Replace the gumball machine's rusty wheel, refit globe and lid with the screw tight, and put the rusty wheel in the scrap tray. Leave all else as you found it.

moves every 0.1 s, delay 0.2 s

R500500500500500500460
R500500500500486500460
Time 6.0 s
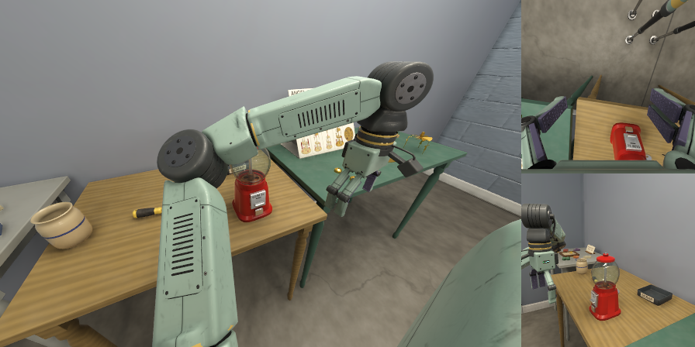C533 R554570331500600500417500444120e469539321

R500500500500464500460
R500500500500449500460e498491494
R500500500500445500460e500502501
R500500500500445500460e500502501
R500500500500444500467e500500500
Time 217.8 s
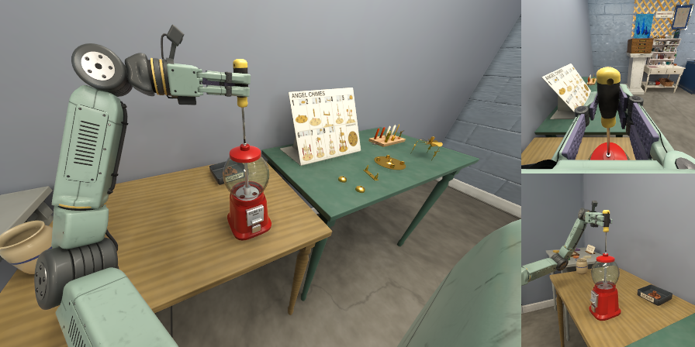C533 R486511365592511538538502407031e415581294

R501503502499521500500
R502503502499521500500
R502503501500521499500
R501502501500519499500
R501499501499508499500
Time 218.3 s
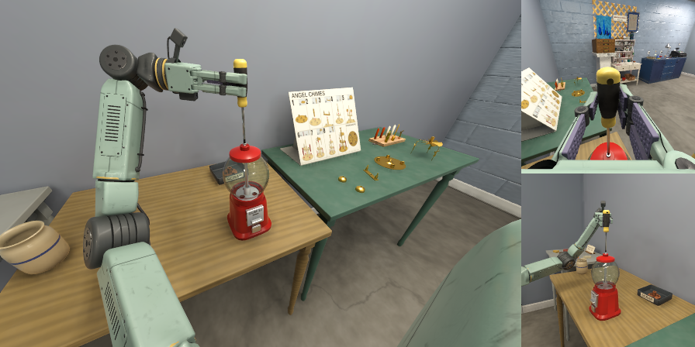C533 R486511366599512501501502400031e426576308

R501496500499497499500
R500494499500487499500
R501495499500482499500
R500498499500480500500
R499500499500480500500
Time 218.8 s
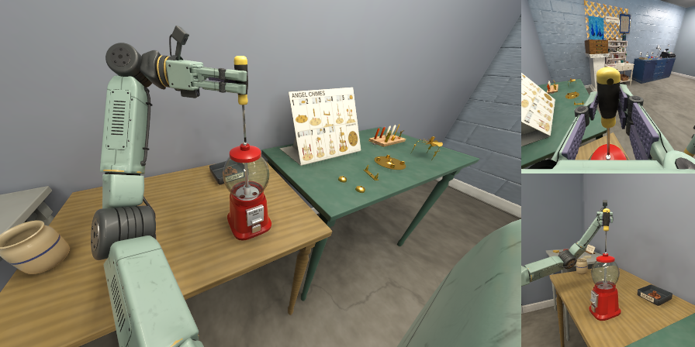C533 R487509366599511502501501400031e429573310

R499500499500480500500
R499500499500480500500e480509476
R500500499500480500500
R500500499500480500500
R500500499500480500500
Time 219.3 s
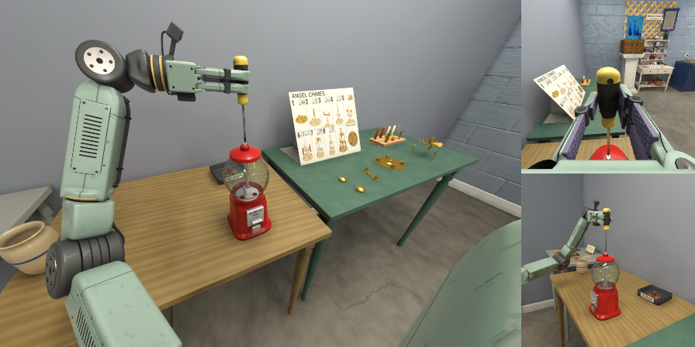C533 R487510365592511538538501407031e417579297

R500500498500480500500
R500500498500480500500
R500500499500480500500
R500500499500480500500
R501500499500480500500e493471468
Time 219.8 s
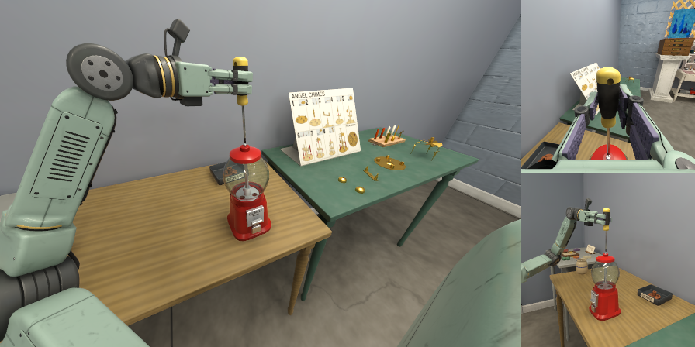C533 R487510365572511568569501427031e408576282

R501500499500480500500
R500500499500480500500
R500499499500480500500e504463476
R501500499500479500500
R501500499500479499500
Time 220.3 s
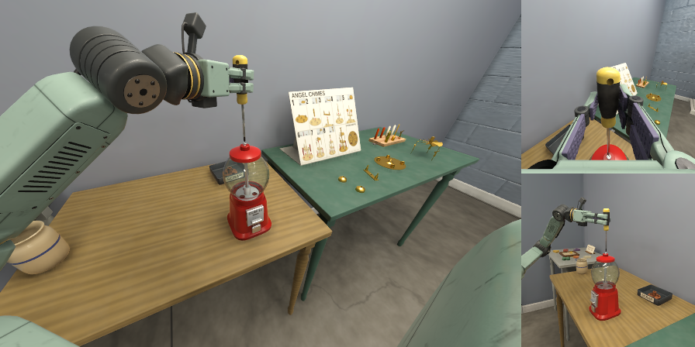C533 R487510364542511590590501457031e405559265

R501500499500480499500e513469500
R501500499500483500500e511482514
R501501500500488500500e509491518
R500501500500493500500
hold
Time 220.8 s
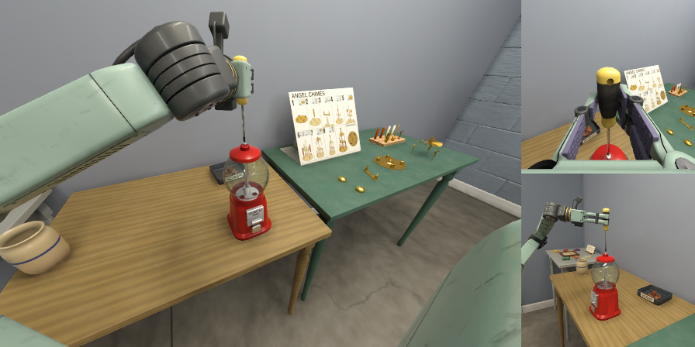C533 R488510364510511599599501490031e410543262

R500500500
hold
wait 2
R500504500
R500507500499501500500
R500506501499508500500
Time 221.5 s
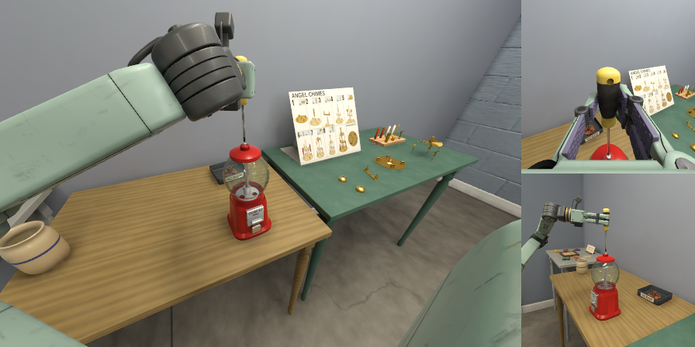C533 R488510364506511599600501494031e412542264

R499503501499516500500
R498503501499520500500
R498503501499521500500
R499503501500521500500
R499503501500521500500
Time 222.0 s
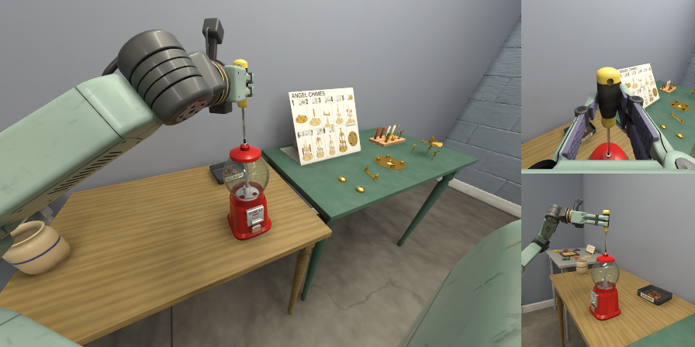C533 R487511364524511596597501475031e407553265

R500503502499520500500
R500503502499521501500e503533526
R500503502500521500500
R499503502500521500500
R500503502500521500500
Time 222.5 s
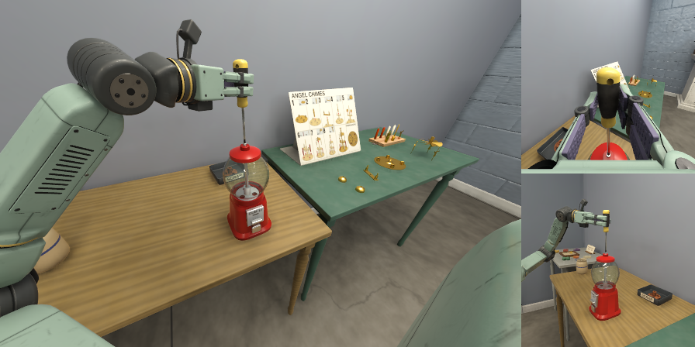C533 R487511365558512581581501442031e405570274

R500503502500521500500
R500503502500521500500
R500503502500520500500
R501503502500521500500
R501503502500521499500
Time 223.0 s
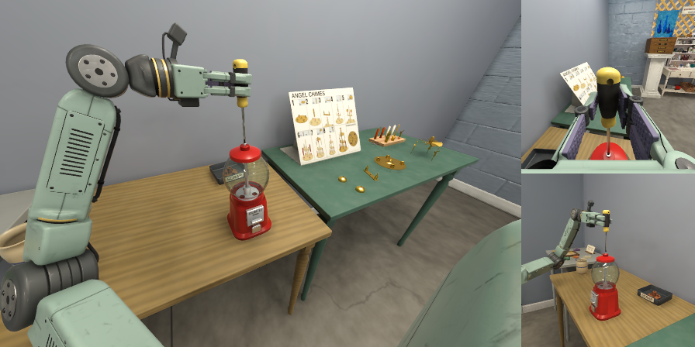C533 R486511365583512554554501416031e412580289

R501503502500520499500
R501503501500521500500
R501503501500521500500
R501503502499521499500
R502503502499521499500
